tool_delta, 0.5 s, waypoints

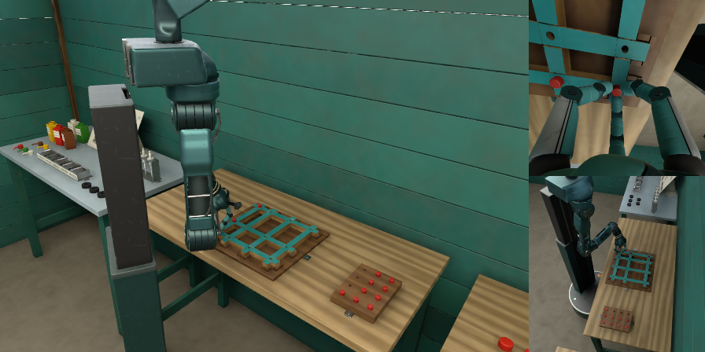R -153 788 1221, 0 100 0, -87 0 -50, 15, tips 0 -16 152, 13 8 152, -14 8 152. Base. Camera 836, 1 43 90, 100 -2 0

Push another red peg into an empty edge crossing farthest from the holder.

R549477467499500513507t500496501i504502501m498502500 B500500500
